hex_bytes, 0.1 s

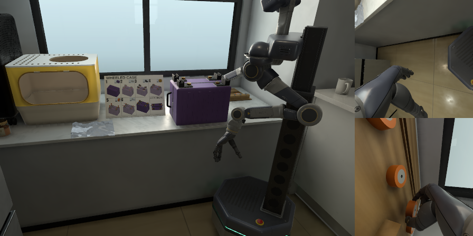R 454 674 2061, 65 70 29, -40 -1 92, 27, tips 15 16 124, 15 74 126, 6 44 66, -9 40 59, -21 40 53. L 284 689 1050, 25 86 -44, 80 -44 -41, 96, tips 15 12 123, 21 -106 124, 4 -106 125, -13 -107 122, -28 -104 102. Base. Camera 1392, 1 41 91, 100 -3 0

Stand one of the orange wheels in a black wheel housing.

7EE8027E1800800800DE28008008008008008008008007ED8008008007FE8067F1800800800800800800000800800800800800800800800800800800800800800800800800800
